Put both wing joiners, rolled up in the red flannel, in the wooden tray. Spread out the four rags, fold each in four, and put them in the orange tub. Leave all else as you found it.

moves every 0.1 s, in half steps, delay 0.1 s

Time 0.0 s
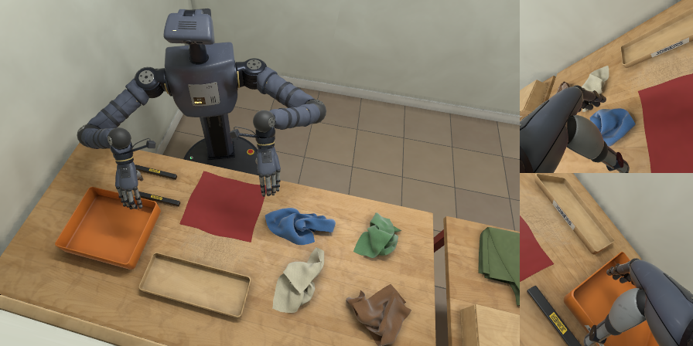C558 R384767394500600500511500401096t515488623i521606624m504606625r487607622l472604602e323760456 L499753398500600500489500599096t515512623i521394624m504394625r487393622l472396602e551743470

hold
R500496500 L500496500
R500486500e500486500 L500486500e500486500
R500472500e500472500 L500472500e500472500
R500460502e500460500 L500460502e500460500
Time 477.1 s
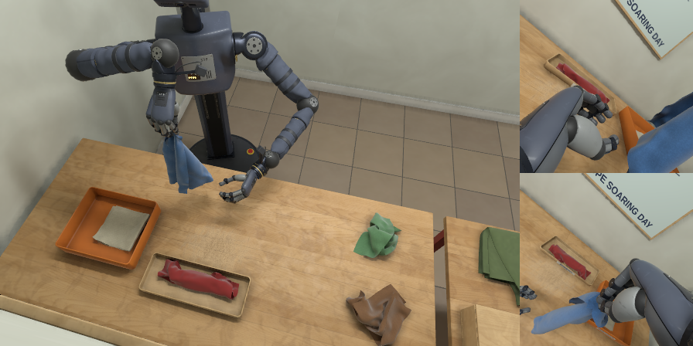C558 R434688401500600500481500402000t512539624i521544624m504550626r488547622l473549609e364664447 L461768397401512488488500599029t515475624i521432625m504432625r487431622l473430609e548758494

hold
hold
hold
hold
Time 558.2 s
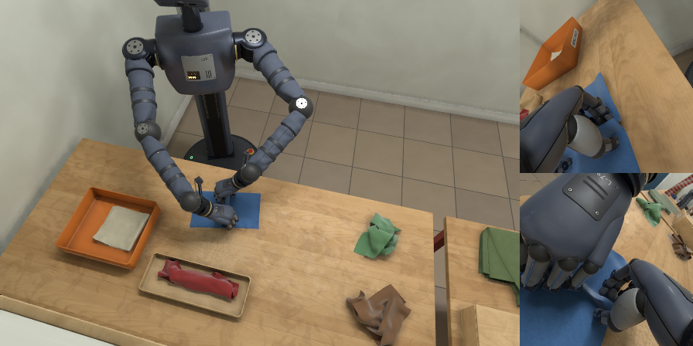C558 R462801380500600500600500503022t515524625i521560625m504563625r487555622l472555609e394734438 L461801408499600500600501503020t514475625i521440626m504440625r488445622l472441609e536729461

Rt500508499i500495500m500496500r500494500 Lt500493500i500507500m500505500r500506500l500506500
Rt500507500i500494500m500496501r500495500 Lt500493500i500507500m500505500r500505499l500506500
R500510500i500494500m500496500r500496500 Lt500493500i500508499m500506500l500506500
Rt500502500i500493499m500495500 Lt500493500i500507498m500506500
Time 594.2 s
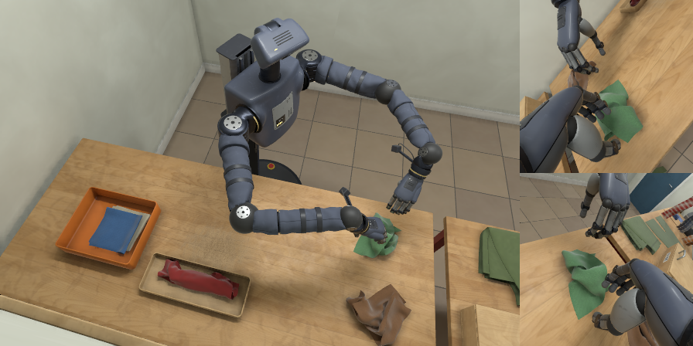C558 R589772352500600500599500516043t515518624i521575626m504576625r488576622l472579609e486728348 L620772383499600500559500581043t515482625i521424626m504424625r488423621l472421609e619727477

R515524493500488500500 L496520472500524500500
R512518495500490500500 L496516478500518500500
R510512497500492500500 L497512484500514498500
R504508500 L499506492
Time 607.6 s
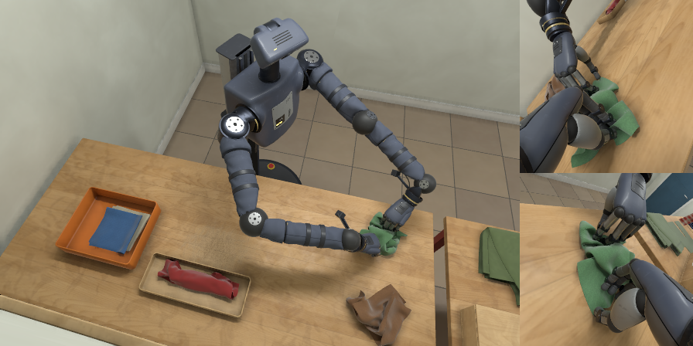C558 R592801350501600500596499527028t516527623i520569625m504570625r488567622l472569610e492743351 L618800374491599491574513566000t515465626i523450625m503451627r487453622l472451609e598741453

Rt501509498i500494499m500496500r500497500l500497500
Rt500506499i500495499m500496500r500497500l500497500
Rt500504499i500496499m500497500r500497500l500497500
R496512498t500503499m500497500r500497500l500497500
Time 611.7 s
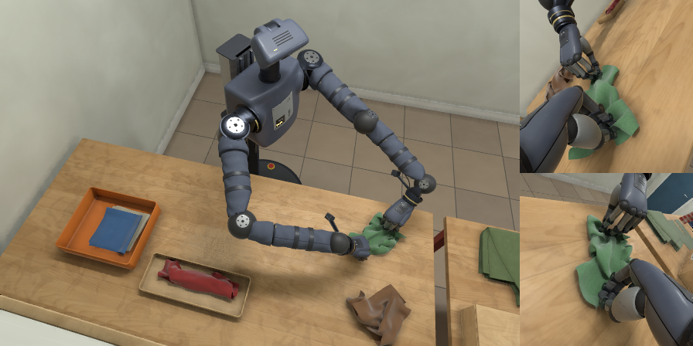C558 R583801348501600500596499527000t515546621i521554625m504554624r487551622l472553610e482743350 L618800374491599491575513565000t515465626i523450626m503451627r487453622l472451609e599741454

R500482498498500502500
R500482500
R502486500500500502500
Rt500496503i500497500m500498501r500496500l500496500
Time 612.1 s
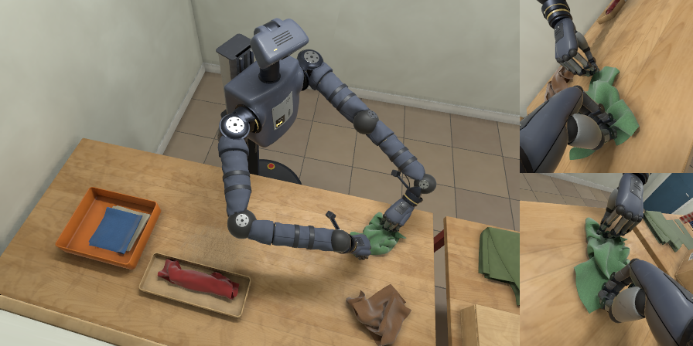C558 R583797348500600499596501527000t515546621i521554625m504553624r487551622l472553610e482741349 L618800374491599491574513566000t515465626i523450626m503451627r487453622l472451609e599741454

R502498500r500500499l500500499
Rt500498502i500496500m500497501
Rt501500500i500498499m499500500r500502500l500502500 L502502500
Rt502507497i500495498m500498499
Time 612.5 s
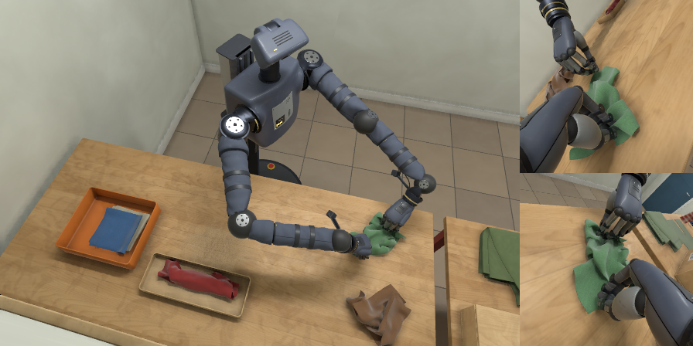C558 R583796348499600500596501527000t514542624i521553626m504551625r487550621l472553609e483740349 L618800374491599491574513566000t515465626i523450626m503451627r487453622l472451609e599741454

R500502500t502513495i500492497m500497498
Rt502513495i499492497 L500500500
Ri499492497
Rt502509496i499493497m500498499r500501500l500501500
R500502500500498500500t501497500i500504500m500508501r500510501l498509501
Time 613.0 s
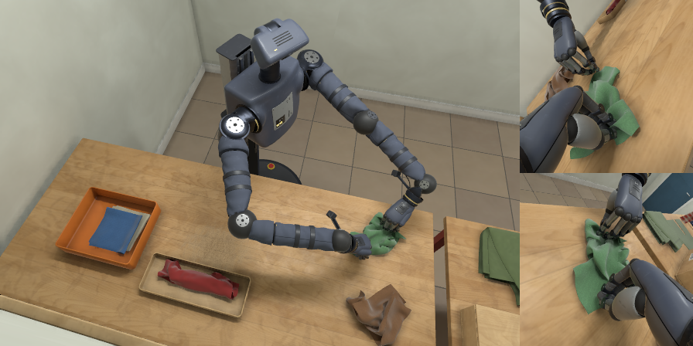C558 R583796348499600500596501527000t514545623i521552625m504551624r487551622l472553609e483741349 L618800374491599491574513566000t515465626i523450625m503451627r487453622l472451609e598741454

R500502502t500478502i501516501m499520502r500522501l499521501
R500502504500496500500t500469502i501525501m499524502r500525500l500522501
R500504504500496498500t500473501i500522500m501515500r501516499l502519499
R500504504500496498500i499514499m501512499r500510499
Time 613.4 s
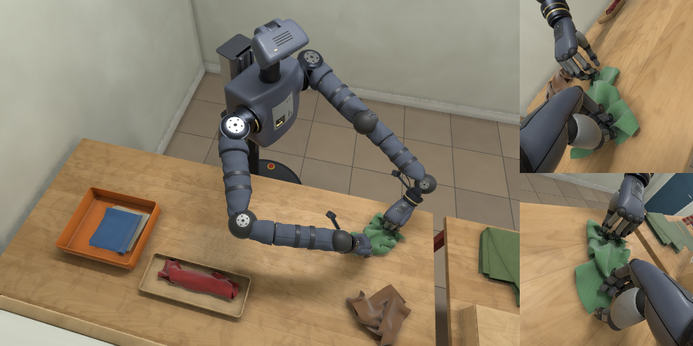C558 R583797348499600500596501529035t514522625i522572626m503572626r487574622l471575611e483741349 L618800374491599491574513566000t515465626i523450625m503451627r487453622l472451609e598741454

R500504504500496500500l501506499
R500504504500494500500t500499500i500502500
R502504504500494500500r500501500
R503502506502494500500
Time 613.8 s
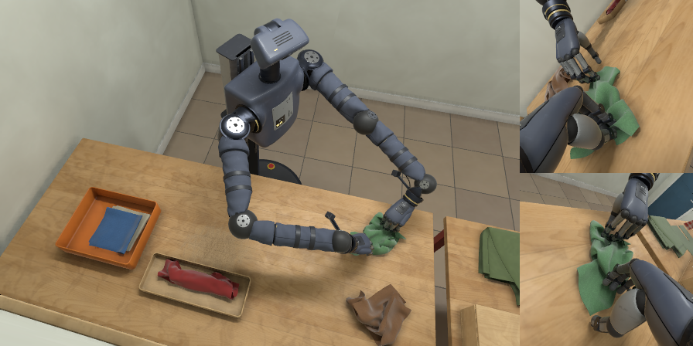C558 R583798349500600500595500533053t515513624i521581626m504580625r487580622l472583610e483742350 L618800374491599491574513566000t515465626i523450625m503451627r487453622l472451609e598741454

R505502506
R504504504500496500500
R504504504498494500500
R502502504500494500500
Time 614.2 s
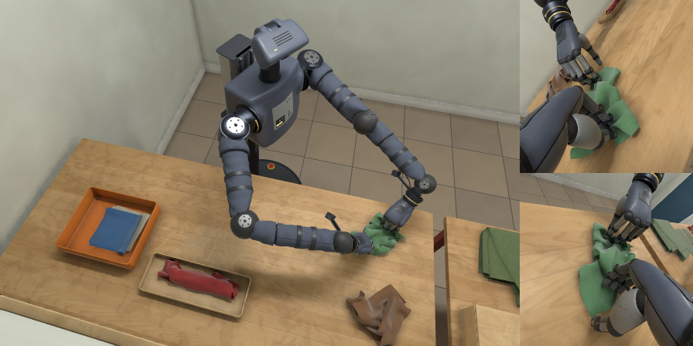C558 R584798350500600500593500536052t514513624i521581626m504580625r487580622l473583610e484742350 L618800374491599491574513566000t515465626i523450625m503451627r487453622l472451609e598741454

R503502506500496500500
R502502504500496500500
R504504504500494500500
R504506504
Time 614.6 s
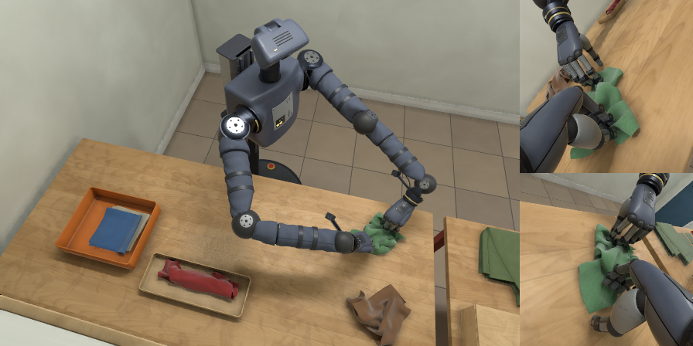C558 R584799351500600500592500539052t514513624i521581626m504580625r487581622l473583610e485743350 L618800374491599491574513566000t515465626i523450625m503451627r487453622l472451609e598741453

R505506506500496500500
R504506504
R504504502
hold
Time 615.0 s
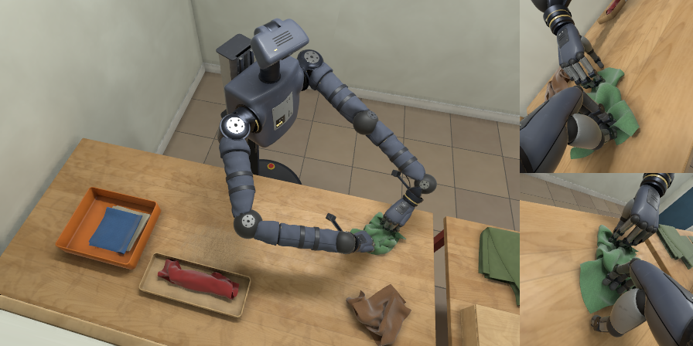C558 R585800352500600500591500542052t514513624i521581626m504580625r487581622l473583610e487744351 L618800374491599491574513566000t515465626i523450625m503451627r487453622l472451609e598741453

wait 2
R500502500
hold
R500504500
R500504500
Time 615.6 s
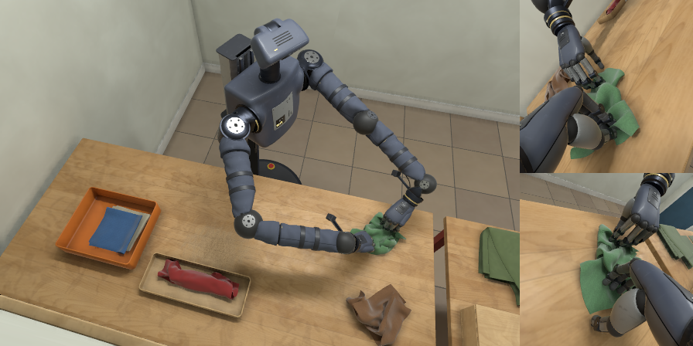C558 R585800352500600500591500542052t514513624i521581626m504580625r487581622l473583610e487744351 L618800374491599491574513566000t515465626i523450625m503451627r487453622l472451609e598741453

R500504500
R500506500
Ri499499500
hold
hold
R498506500
hold
Ri500500499
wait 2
R500498498500496500500t501505500i500495501m500496501r500495500l500497500
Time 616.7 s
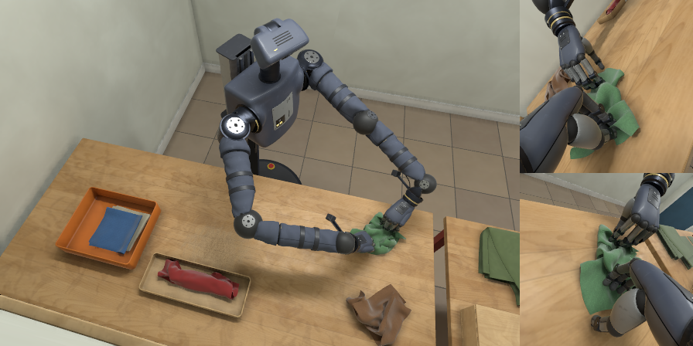C558 R586801352501600500591499542052t515513624i521580625m504580625r487581622l473583610e487744351 L618800374491599491574513566000t515465626i523450625m503451627r487453622l472451609e598741453

R498496498500490502500
R498494496500486502500t500505500m500495500
R500490496500482500500t500505499m500498499r500494500l500493500
R502492496502480500500t500501500r500499500l500499500
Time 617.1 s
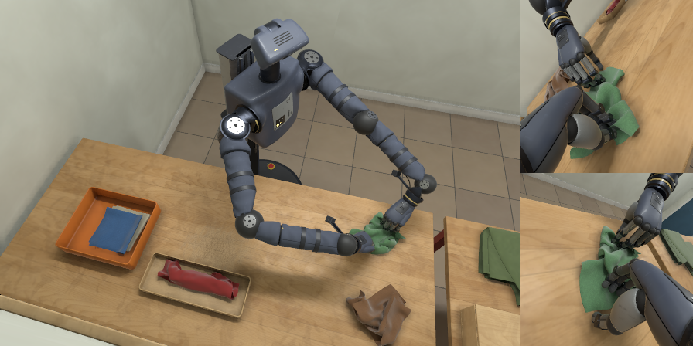C558 R585800351500600500587500549042t515518624i521575626m504575626r487576622l472580610e488744351 L618800374491599491574513566000t515465626i523450625m503451627r487453622l472451609e598741453

R504496498502478500500l500499499
R504500496500478500500
R504500496500480500500
R502500496502480500500
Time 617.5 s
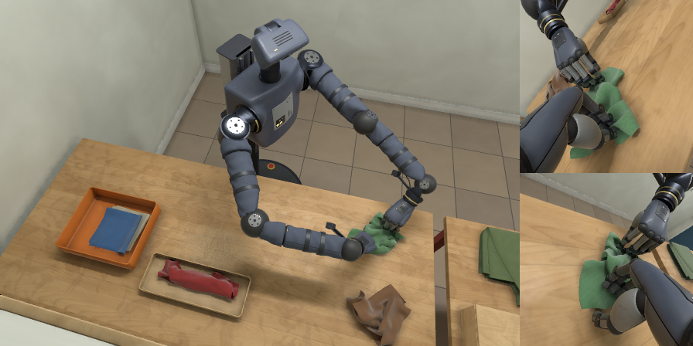C558 R586799350501600501578499562041t515519624i521575626m504575625r487575622l472577609e492745352 L618800374491599491574513566000t515465626i523450625m503451627r487453622l472451609e598741453

R504500498502478500500
R504500496500478498500
R504498496500480498500
R502500496500480500500
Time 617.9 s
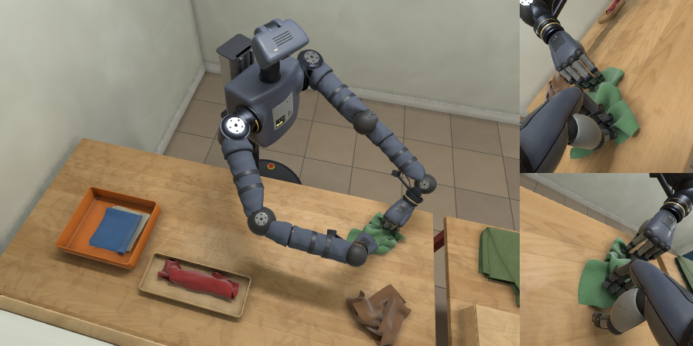C558 R586799349501600502568498574041t515519624i521575626m504575625r487575622l472577609e498746354 L618800374491599491574513566000t515465626i523450625m503451627r487453622l472451609e598741453

R504500496500480500500
R504500496500482500500
R502500496502484500500
R502506498502488500500
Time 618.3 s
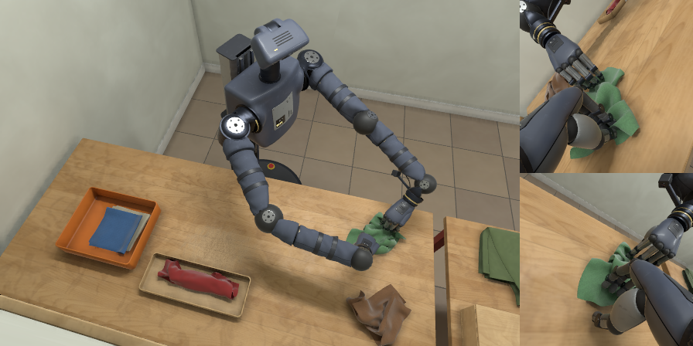C558 R587799348501600502557497582041t515519624i521575626m504575625r487575622l472577609e504745356 L618800374491599491574513566000t515465626i523450625m503451627r487453622l472451609e598741453

R502510500500492500500
R500508500
hold
hold
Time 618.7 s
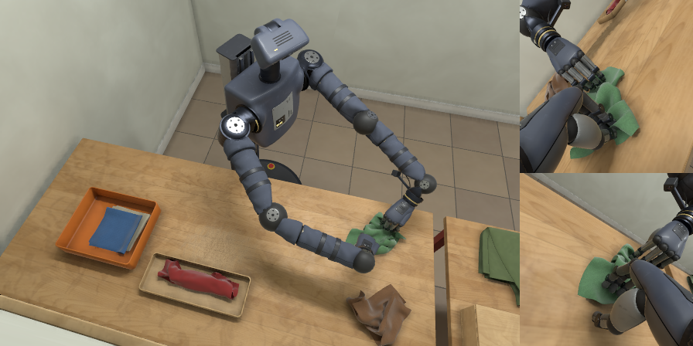C558 R587801348501600503552497585041t515519624i521575626m504575625r487575622l472577609e507746357 L618800374491599491574513566000t515465626i523450625m503451627r487453622l472451609e598741453

hold
R500502500
hold
R500504500
hold
R500506500
hold
hold
R500504500
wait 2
R500504500500500500500
R500506500498500500500t499499500
R500504500498500502500
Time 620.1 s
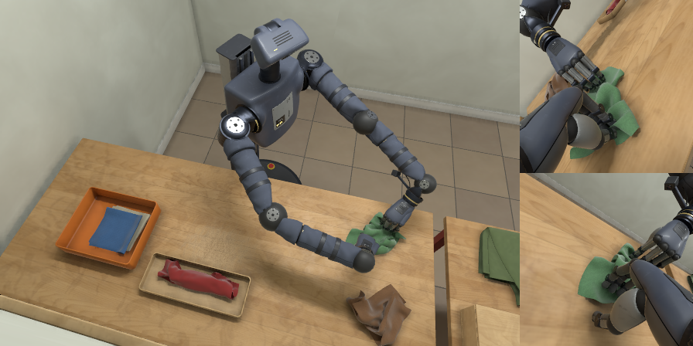C558 R587801348501600502552498585041t515519624i521575626m504575625r487575622l472577609e507746357 L618800374491599491574513566000t515465626i523450625m503451627r487453622l472451609e598741453

R500504500498500502500
R500506500498500502500
Ri500499499
hold
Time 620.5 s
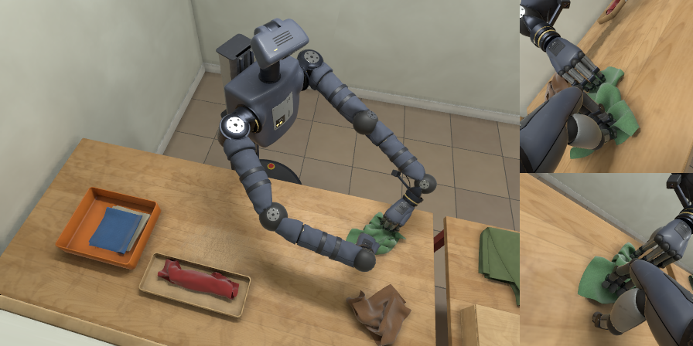C558 R587801348500600501552499585042t514518624i521575626m504575625r487575622l472577609e507745357 L618800374491599491574513566000t515465626i523450625m503451627r487453622l472451609e598741453

R500504500t501500500
Ri501500500m500500501
Rt501501500
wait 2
Rt500505500i499496500m500495500r500494500l500494500
R500504502
R502504504t500505500m500495500r500494500l500494500
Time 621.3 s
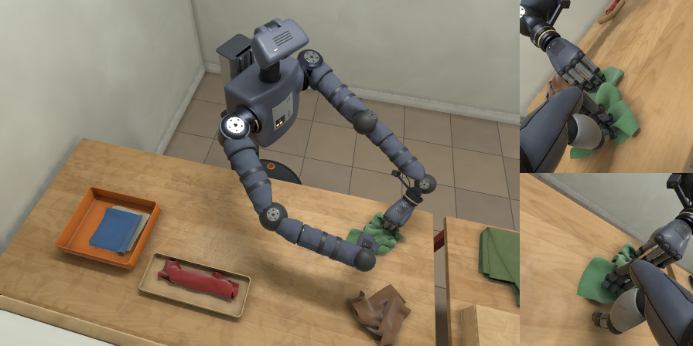C558 R587801348500600501552499585036t515521624i521573625m504572625r487572622l472574609e507745357 L618800374491599491574513566000t515465626i523450625m503451627r487453622l472451609e598741453

R503504506t500504500i500497500m500496500r500494500l500495500
R503504506t500504500i500497500m500496500r500494500l500495500
R503504506t500504500i500497501m500496501r500494500l500495500
R503504506t500505500i500497501m500496501r500494500l500495500
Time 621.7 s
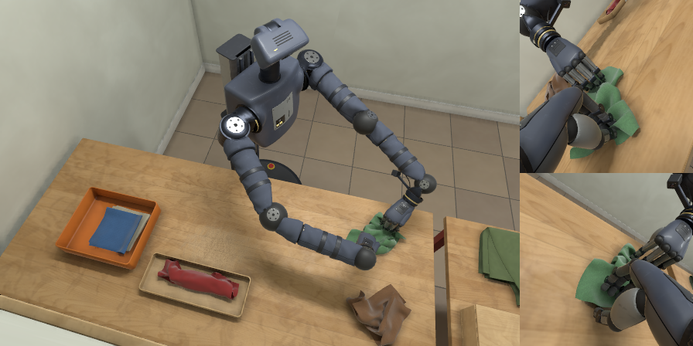C558 R588801349500600501552499585027t515525625i521568625m504567625r487565622l472567609e507745357 L618800374491599491574513566000t515465626i523450625m503451627r487453622l472451609e598741453

R503504506t500505500i500496500m500496500r500494500l500495500
R502506504t499505500i500495500m500495500r500494500l500496500
R502506504t499505500i500495500m500495500r500494500l500496500
R502506504t500505500i500496500m500495500r500494499l500496500
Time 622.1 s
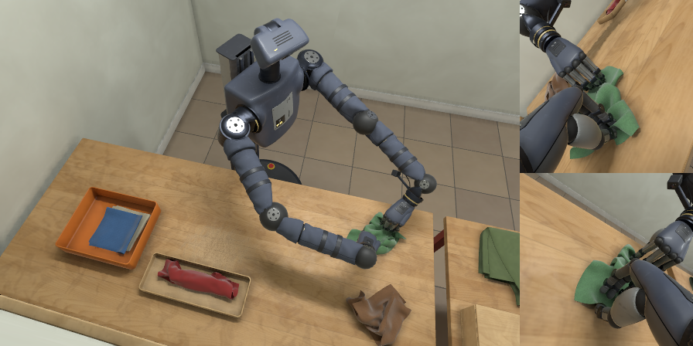C558 R589801350500600501552499585016t515531625i521563625m504561625r487557622l472561609e508746358 L618800374491599491574513566000t515465626i523450625m503451627r487453622l472451609e598741453

R502506504t500505500i500495500m500495500r500494499l501496500
R502506504t500506500i500495500m500495500r500494500l501496500
R503506506t500507499i500495500m500495500r500495500l500496500
R503506506t500507499i500495500m500495500r501496500l500496500
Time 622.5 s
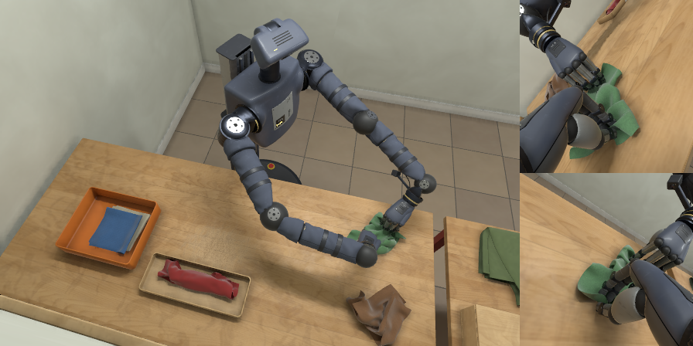C558 R589801351500600501552499585006t515535625i521557626m504555625r487550622l473556609e508746358 L618800374491599491574513566000t515465626i523450625m503451627r487453622l472451609e598741453

R503504506t500507499i500495500m500495500l500496500
Ri500494500m500495500l500495500
R500506504t501504500i500494499m500495500l500496500
Rt502505499i500497499m500499500
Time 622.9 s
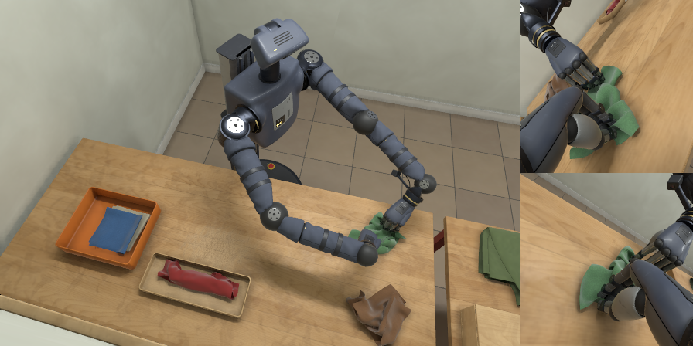C558 R590800352500600501552500585000t513538625i521553626m504550626r488547622l472551609e508746358 L618800374491599491574513566000t515465626i523450625m503451627r487453622l472451609e598741453

Rt502513496i500493497m500498498
R500506500t503520493i499490496m501496497
R500504500t503521492i499491496
Rm501495498
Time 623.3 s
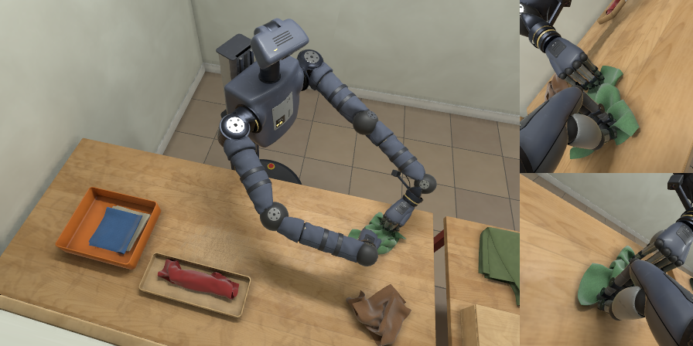C558 R590801352500600501552500585000t514539625i521548625m504549625r488547622l472549609e508746358 L618800374491599491574513566000t515465626i523450625m503451627r487453622l472451609e598741453

Rt503520493
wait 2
R500500502502500498500t503518494i499495498m500496498r499501500l500501501
R500500502504500498500t502506497i500505501m500505500r499509501l498507501
R500498502506500497500t501491499i500516501m500513500r499516501l499516501
R502496504506500497500t501485500i500517501m500518501r500519500l500517500
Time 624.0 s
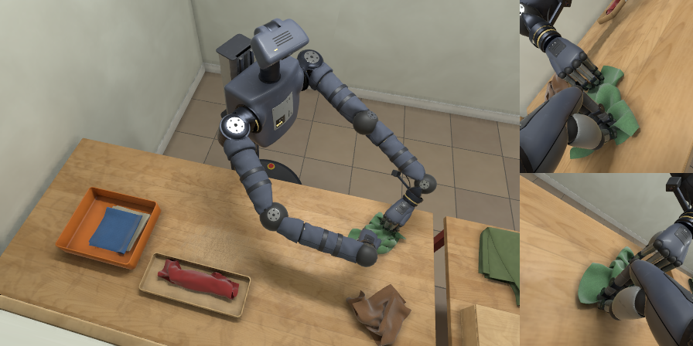C558 R590800352501600502552498585000t513540625i521550626m504552625r487552622l471553610e508746358 L618800374491599491574513566000t515465626i523450625m503451627r487453622l472451609e598741453

R502496504504500496500t502483500i500519500m500515500
R502496504504498496500t500490500i500510499r501508499l501507499
R502498504506500497500t500497499l501505499
R503500506506500497500i500500499
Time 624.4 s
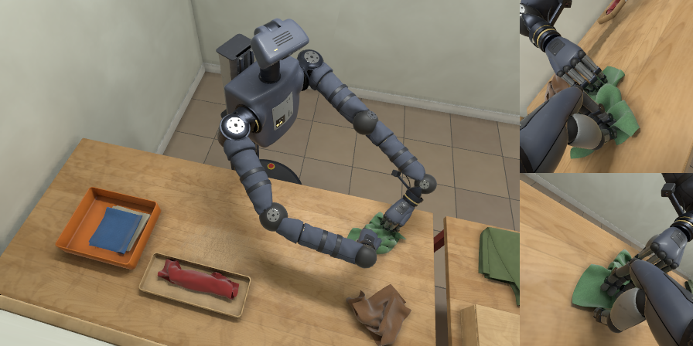C558 R590799353504600506552493585030t515524624i521570626m504569625r488569622l472569609e508747358 L618800374491599491574513566000t515465626i523450625m503451627r487453622l472451609e598741453

R503500506504500498500
R503498506504500498500
R505498508506500497500t500500501
R505500508506500497500t500502500i500499500m500499500r500495500l500495500
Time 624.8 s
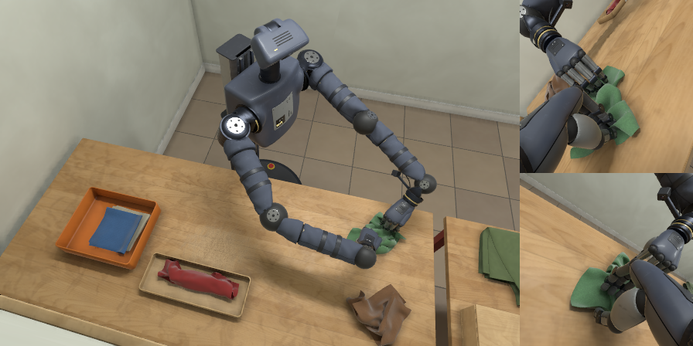C558 R591799355505599509552489585030t515524624i521570625m504570625r488570621l472572609e508748358 L618800374491599491574513566000t515465626i523450625m503451627r487453622l472451609e598741453

R502500504502500498500t501507499i500497500m500498500
Rt501509498i500495499m500497499r500495500l500495500
Rt500505499i500497499
Rt500501500i500499500r500498500l500498500
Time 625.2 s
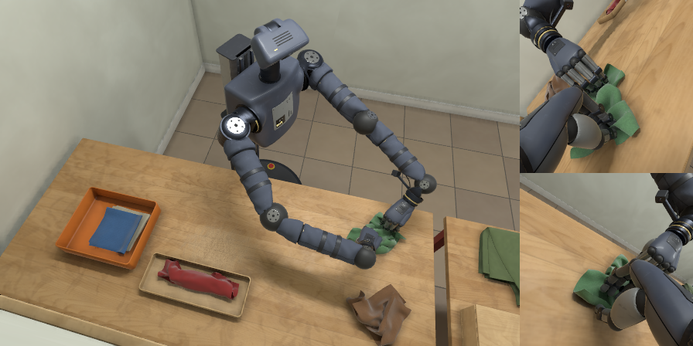C558 R592799355507599511552487585020t516531623i521566625m504567625r488564621l472567609e508748359 L618800374491599491574513566000t515465626i523450625m503451627r487453622l472451609e598741453

Rt500498501i500501501
Rt500497501m500500501
Rr500499500l500499500
Rm500499501r500498500l500498500
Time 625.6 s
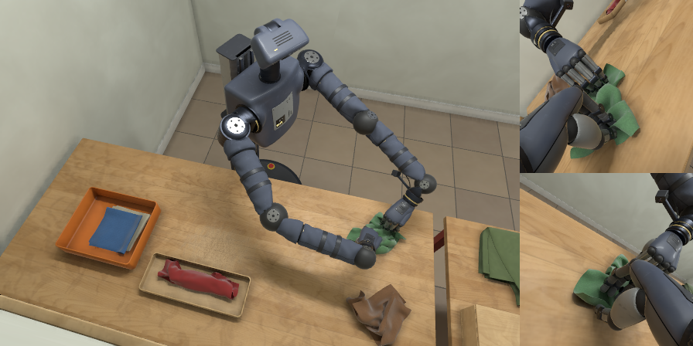C558 R592799355507599511552487585022t516530624i521566625m504567625r488563621l472565609e508748359 L618800374491599491574513566000t515465626i523450625m503451627r487453622l472451609e598741453

hold
R500500500496500502500
R502502502491500507500
R502502504485500509500
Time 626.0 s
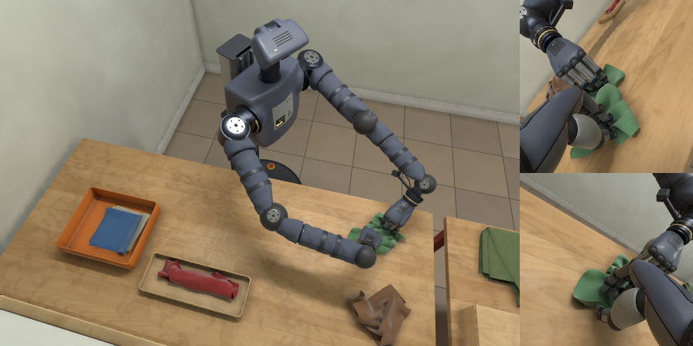C558 R591800355505599509552490585022t515529624i521566625m504566626r488561621l472563609e508748358 L618800374491599491574513566000t515465626i523450625m503451627r487453622l472451609e598741453

R503502506481500510500
R502502502485500509500
R500502500
hold
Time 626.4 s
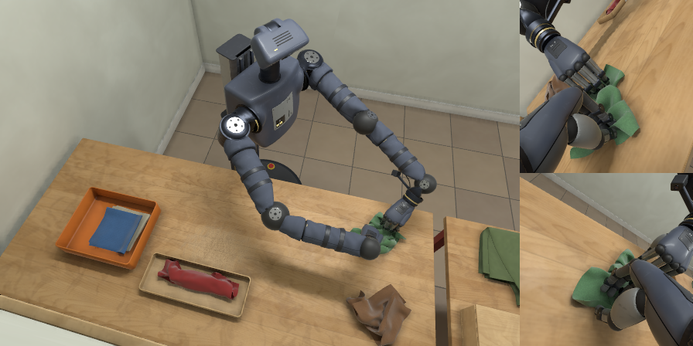C558 R592800356498600498552503585022t515529624i521566625m504566626r488561621l472563609e509746358 L618800374491599491574513566000t515465626i523450625m503451627r487453622l472451609e598741453

hold
hold
hold
R500502500t500503500i500498500m500499500
Rt500508498i500495499m500497499
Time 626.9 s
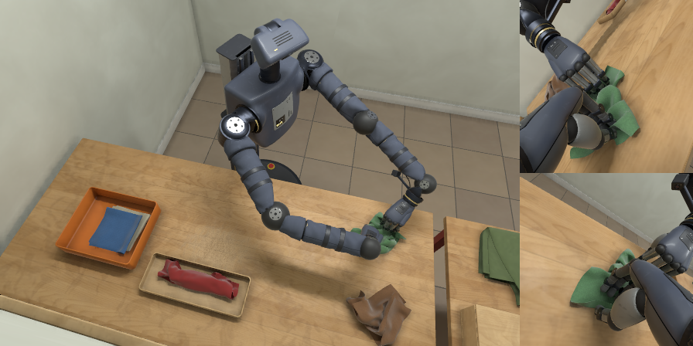C558 R592800356498600498552503585022t515529624i521566625m504566626r488561621l472563609e509746358 L618800374491599491574513566000t515465626i523450625m503451627r487453622l472451609e598741453

R500502498t501514496i500492498m500496498r500499500l500499500
R498500498t501513496i500493498m500495498r500498500l500498500
R498500498
R498500498i500498499m500498500
